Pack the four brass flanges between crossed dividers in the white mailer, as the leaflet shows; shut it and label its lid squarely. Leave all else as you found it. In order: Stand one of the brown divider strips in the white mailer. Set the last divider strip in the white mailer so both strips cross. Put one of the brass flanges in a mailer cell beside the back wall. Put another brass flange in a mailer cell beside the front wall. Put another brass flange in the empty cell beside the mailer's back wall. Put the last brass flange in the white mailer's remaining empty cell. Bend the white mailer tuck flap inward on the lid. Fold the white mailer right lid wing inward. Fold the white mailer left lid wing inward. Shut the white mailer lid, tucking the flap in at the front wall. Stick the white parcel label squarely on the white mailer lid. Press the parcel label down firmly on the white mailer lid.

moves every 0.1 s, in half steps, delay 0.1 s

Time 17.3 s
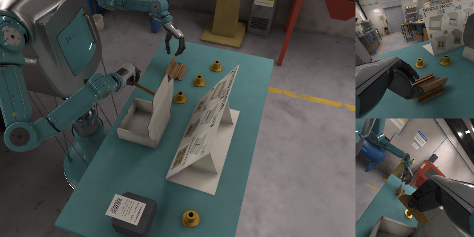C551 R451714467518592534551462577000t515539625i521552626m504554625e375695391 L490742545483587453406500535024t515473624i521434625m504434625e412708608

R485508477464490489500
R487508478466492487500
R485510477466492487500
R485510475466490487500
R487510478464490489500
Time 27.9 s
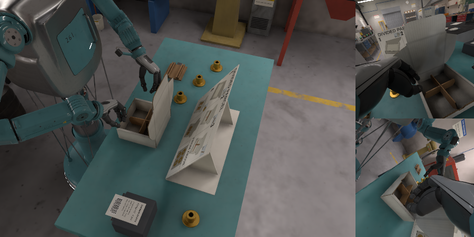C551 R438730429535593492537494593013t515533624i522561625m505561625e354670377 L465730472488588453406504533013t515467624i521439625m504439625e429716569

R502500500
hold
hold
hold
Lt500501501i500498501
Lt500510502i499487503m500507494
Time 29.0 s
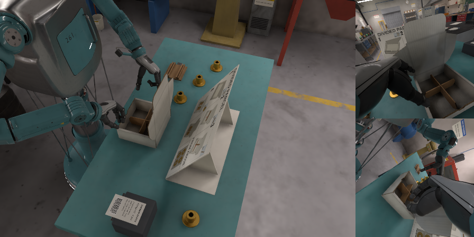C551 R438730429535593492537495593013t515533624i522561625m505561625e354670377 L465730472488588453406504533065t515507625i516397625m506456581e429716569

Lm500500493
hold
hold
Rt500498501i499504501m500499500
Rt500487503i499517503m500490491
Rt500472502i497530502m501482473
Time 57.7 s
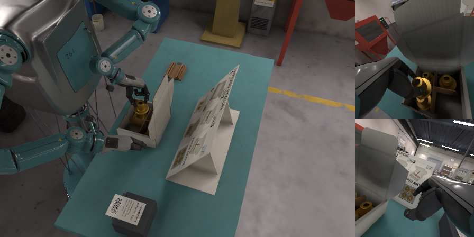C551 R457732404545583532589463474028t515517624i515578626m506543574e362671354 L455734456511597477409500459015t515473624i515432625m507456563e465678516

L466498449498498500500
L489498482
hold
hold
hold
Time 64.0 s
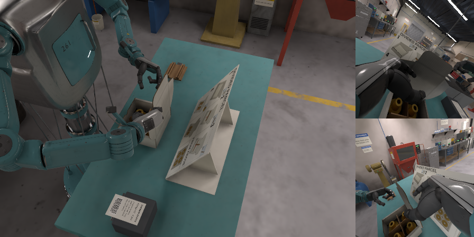C551 R469695414476558578596500529029t515517624i515578626m506543574e387664358 L468716465499523403400500501029t515483624i515423625m506457574e422701580

L504500498498496500500
L502500500
hold
R500500502 L500498498
R505502520 L493498468
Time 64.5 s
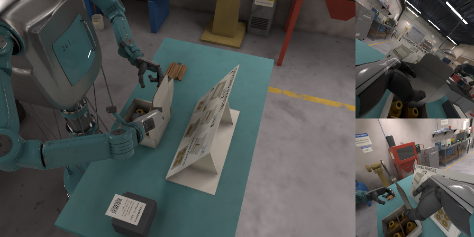C551 R469695414476558578596500529029t515517624i515578626m506543574e387664358 L469716465500522403400500500029t515483624i515423625m506457574e421702579

R513504544 L482498429
R516504557 L477498409e513532422
R516504559 L477496409e513528418
R516506561 L488498426e512520430
R514506560 L500500446
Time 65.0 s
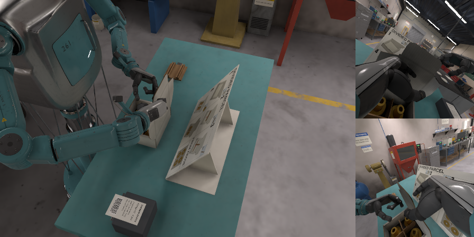C551 R473697427476558578596500529029t515517624i515578626m506543574e393666361 L464715444501522402400500499029t515483624i515423625m506457574e423709561

R497504546 L505500470
R477500525500500500500
R464500513
R462502513
R464508513
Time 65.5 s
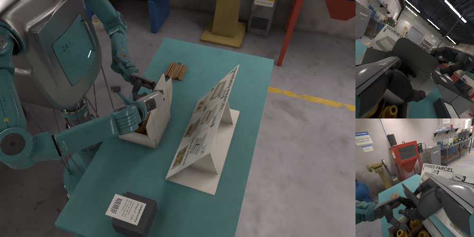C551 R467697435476558578596500529029t515517624i515579626m506543574e390666360 L465715441500522403400500499028t515483624i515423625m506457574e424710557

R466512513 L500502500
R466520513i501497499 L500518496i501498501
R468526513 L502538494i501496501
R472534511i500495500 L502550494i500494501
R480540507 L502552494i499493500
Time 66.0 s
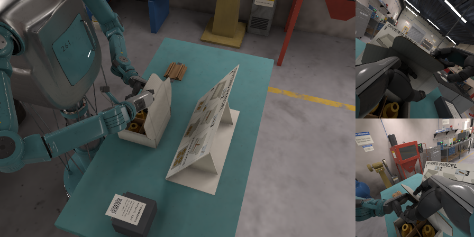C551 R460700438477558578596499529030t514517624i516579625m506543574e386666358 L464720440501522402400500499026t514483624i516428626m506457574e421711556

R486546506i499495500 L504538496i499492500e484506489
R492546500 L504518498i499492500
R489520478i498497500
R482488451 Li499493500
R482470425
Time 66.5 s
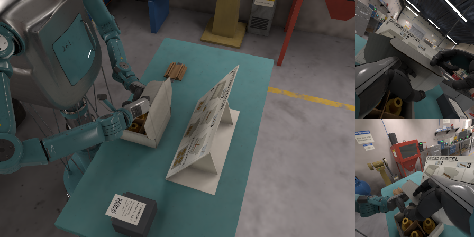C551 R456706434476557578596500529028t515517624i515575625m506543574e380668358 L464726439501522402400500499030t514483624i515420626m506457574e417713554

R487468414i499499500e465466481
R515486416i499500500e494482492 L498498494
R548506430i500501500 L496494486i500502500
R578518452i500502500 L497492480i500504500
R593520473 L497492480
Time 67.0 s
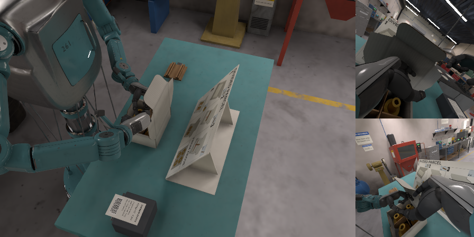C551 R461704416476557578596500529028t515517624i515576626m506543574e379665356 L464725438501522403400500499031t514483624i515419626m506457574e418713553

R594526489i500501500 L497492482i500503500
R584536497 L495492482
R556560502 L496494488
R524584507e535532539
R492570510
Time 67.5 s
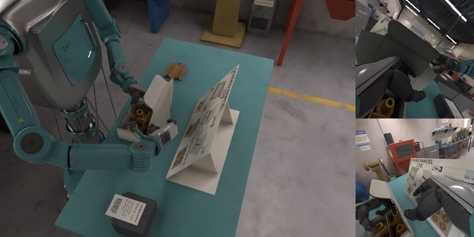C551 R480717414475557578595500530029t515517624i515577626m506543574e400675369 L463723433501522403400500499029t515483624i515423626m506457574e418713549

R472532511
R464506513
R464502515
R467502521t501499501
R469502527t501497501
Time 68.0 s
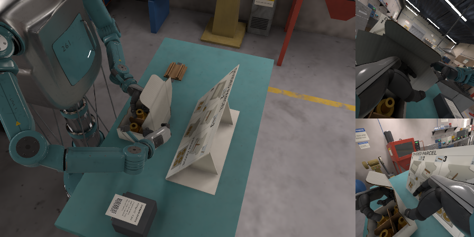C551 R473722418476558578596500529026t513519624i515577626m506543574e393677366 L463724433501522403400500499028t515483624i515425626m506457574e418713549

R475502533t502496501 Li500498500
R483502537t503495501 Li500497500
R491502542 L505500516
R497502542t504495500 L511500538i500496500
R501502530 L508500566e504488564
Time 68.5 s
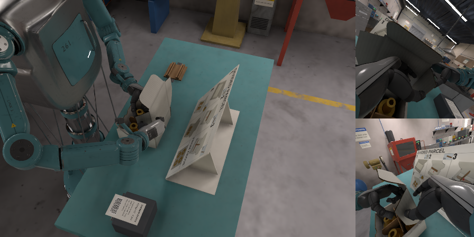C551 R469722426476558578596500529029t514516625i515577626m506543574e390677365 L463724436501522403400500499028t515483624i515424625m506457574e418713550

R500500512t504498500 L501502588500502500500e499482586
R487498470504506500500t504500500e478490485 L501498596504512498500i500499500
R470496425506516502500t504501500 L509490594508524498500i500501500
R459498407508522502500t503502500 L517484587512536496500
R451500416510526500500t500502500 L523480581516544495500
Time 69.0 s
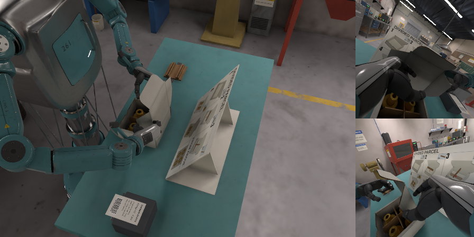C551 R464722416483555582598500520031t518514625i515577626m506543574e381675361 L465722461486528405401501515029t515483624i515422625m506457574e427700578

R438502452514534500500t498502500 L529476579518548495500i500501500
R420504493518542501500 L532474573518548495500
R423506522518540499500t498501500 L530474553514542494500
R439506530514536498500e420490501 L529474529512536494500
R451506532512532498500 L532476513510532494500
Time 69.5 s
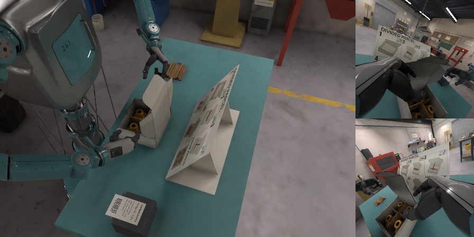C551 R449722413510544589599499490029t516516625i515577626m506543574e359672358 L470717476456541420413502549029t515483624i515422626m506457574e446675590

R469508545514532498500 L538472503510534492500
R490510570516538497500 L544464495512540490500e557446458
R513508588516544497500 L552458490514544488500e558450444
R531508595516544495500e468616609 L557462484514542488500
R547506596512538492500e501606608 L561472472510534490500
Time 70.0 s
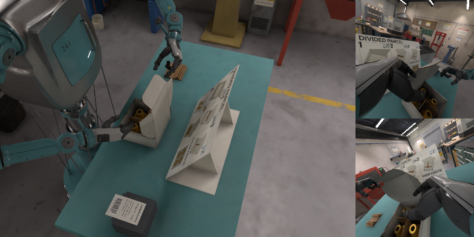C551 R448724432544531584588500453029t515516625i515577626m506543574e342691375 L482707477435554447437501578029t515483624i515422626m506457574e463658578

R559502594510530492500e531592603 L567488458506520494500
R567498590508522496500e549576596 L570508450502508498500
R571500584506518498500e559562592 L564528452502502500500
R556500566504512498500 L543554463
R527500533 L519578477
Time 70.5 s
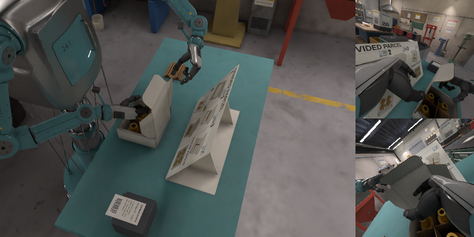C551 R464723453561523575577500437029t515516625i515577626m506543574e350708396 L497710467431557455446499584029t515483624i515422626m506457574e470660558

R504500508 L502574490
L498540496
L500512500
hold
hold
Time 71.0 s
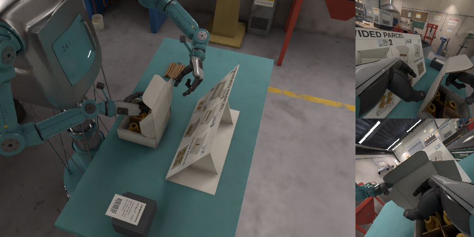C551 R466723455562523575577500436029t515516625i515577626m506543574e354710401 L498721464431557455445500584029t515483624i515422626m506457574e469668548

R514500512
R529500527 L496500502
R537500535 L484500509
R533500533 L469500517
R519500519 L458500515
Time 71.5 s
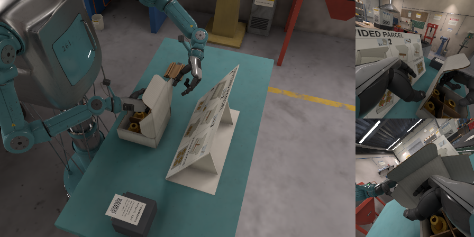C551 R472723461562523575577500436029t515516625i515577626m506543574e361713405 L495722466431557455445500583029t515483624i515422626m506457574e469667554

R506500506 L454502509t501501500
L452504498
R498500496i500502500 L452504490
R491500480 L457502479t503504501
R479500459 L465502471t503505501
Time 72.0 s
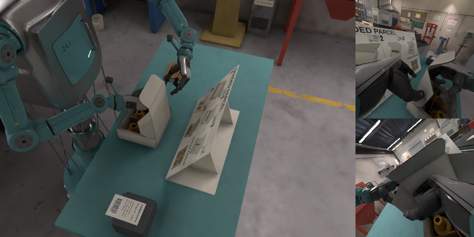C551 R472724461562523575577500436028t515516625i515575625m506543574e361712405 L484722466432557455445500583027t513481624i515422626m506457574e467666561

R456500441498496500500i500503500 L477500475
R436500432498492502500i500503500 Lt504503500
R426500432498488502500i500501500e432454428
R428500430496486502500i500499500e432448434 Lt505500500
R434498424494482502500i500499500e448434422 Lt505499500
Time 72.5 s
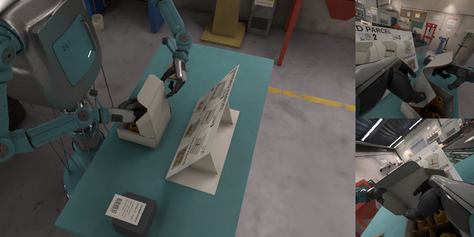C551 R456724444556526579581500442030t515516625i515578625m506543574e346702388 L482722463431557455445500584032t514487624i515422626m506457574e468666560

R443496418492476504500e467422413 Lt504498500
R453494412490468506500 Lt504497500
R463494411488462506500
R481494415486458506500 L500500498t504497500
R503494422484456505500e542448449 Lt504497500
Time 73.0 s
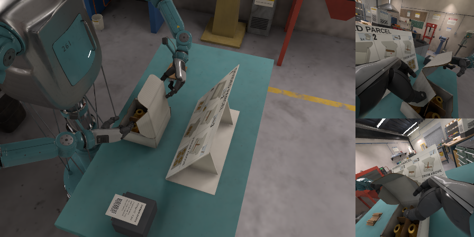C551 R444723422529537588595499469029t515516625i515578625m506543574e343681367 L481722463431557455445500584031t515486624i515422626m506457574e468666560

R538492435484454503500e571482468 Lt503496500
R566494452482454501500e598510487
R581494467482454501500
R581494481482458501500 Lt502497500
R572494508484464499500
